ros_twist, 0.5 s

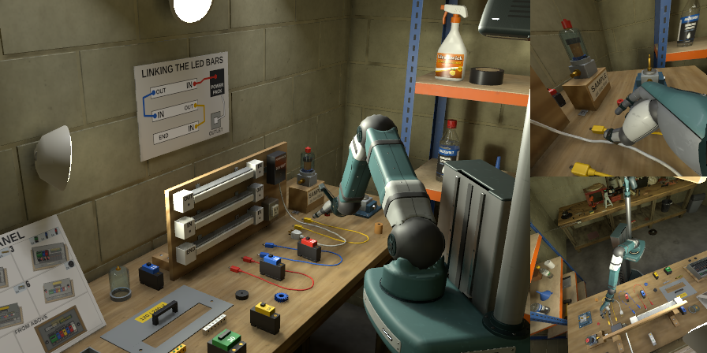R 58 -724 46, 51 -59 -63, -76 -66 0, 21, tips 15 22 125, 15 72 125, 6 44 75. Base. Camera 581 1018 822, -17 -93 -33, -98 18 0

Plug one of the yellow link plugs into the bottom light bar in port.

twist: {linear: {x: 0.039, y: -0.048, z: -0.051}, angular: {x: 0.00, y: 0.00, z: 0.05}}
gripper: {position: 0.004}
thumb: {thumb_x: 0.002, thumb_y: 0.021, thumb_z: -0.003}
index: {index_x: 0.002, index_y: -0.018, index_z: -0.003}
middle: {middle_x: 0.000, middle_y: 0.000, middle_z: -0.002}
cmd_vel: {linear: {x: 0.000, y: 0.000}, angular: {z: 0.000}}
